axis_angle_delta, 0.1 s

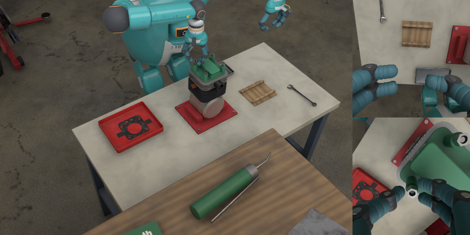R 361 -95 301, 1 0 -100, 74 68 1, 16, tips 0 -17 146, 12 16 147, -12 17 147. L 423 248 351, 1 0 -100, -1 -100 0, 32, tips 0 25 129, 12 -24 130, -12 -24 130. Base. Camera 1367 -857 1374, -55 37 -75, 56 83 -1

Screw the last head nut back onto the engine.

right position: 0.1 -0.1 0.0; rotation: -0.02 -0.01 1.00 29.5; gripper: 1.6; thumb: 0.0 0.0 0.0; index: 0.0 0.0 0.0; middle: 0.0 0.1 0.0
left position: 0.0 0.0 0.0; gripper: 3.2; thumb: 0.0 0.0 0.0; index: 0.0 -0.1 0.0; middle: 0.0 0.0 0.0
base: 0.0 0.0 0.0
